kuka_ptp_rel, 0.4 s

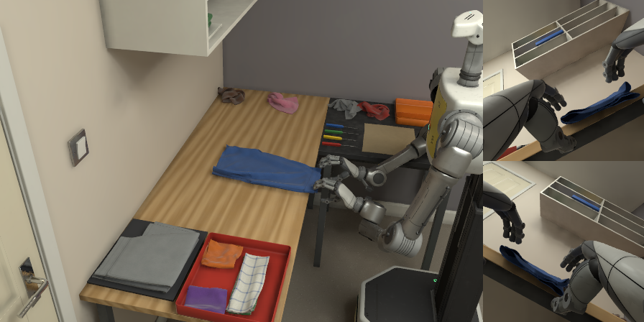R joints -9 32 -35 89 -128 -46 158, 493 -186 8, 90 18 -39, 39 0 92, 64, tips 12 11 134, 25 91 135, 7 91 135, -12 92 132. L joints 17 17 -78 75 -93 -74 129, 496 -38 7, 90 -20 -38, -39 0 -92, 63, tips 12 -11 134, 25 -91 135, 7 -91 135, -12 -92 131. Torso joints 757. Base. Camera 425 1663 1195, 20 -83 -53, -97 -24 0

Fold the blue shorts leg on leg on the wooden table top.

R: PTP_REL {A1 -0.48, A2 -0.75, A3 0.14, A4 1.91, A5 0.58, A6 1.16, A7 -2.26}
R: GRIP(63.4)
L: PTP_REL {A1 -0.10, A2 0.24, A3 -0.05, A4 0.31, A5 -0.10, A6 -0.14, A7 0.07}
L: GRIP(63.8)
SET_base({forward 0.4, left -0.2, turn_left 0.03})
